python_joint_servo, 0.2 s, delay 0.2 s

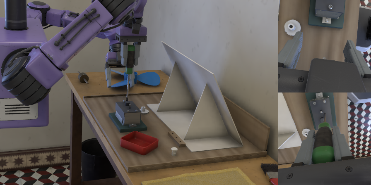R joints 134 -2 68 81 -14 -96 4, 422 98 1071, 0 0 -100, -100 -7 0, 30. L joints 120 80 55 116 -34 -77 -44, 434 245 938, -1 -58 -82, -100 1 0, 78. Torso joints 710. Base. Camera 29 -1315 1486, 28 90 -34, 96 -27 7
right.servo_j([2.331, -0.036, 1.193, 1.408, -0.238, -1.669, 0.076])
right.gripper.move(0.030)
left.servo_j([2.093, 1.388, 0.961, 2.016, -0.592, -1.348, -0.760])
left.gripper.move(0.078)
torso.move(0.710)
base.move(0.000, 0.000, 0.000)

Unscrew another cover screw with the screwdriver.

right.servo_j([2.568, -0.097, 0.954, 1.473, 0.008, -1.508, 0.845])
right.gripper.move(0.000)
left.servo_j([2.092, 1.389, 0.960, 2.017, -0.593, -1.348, -0.760])
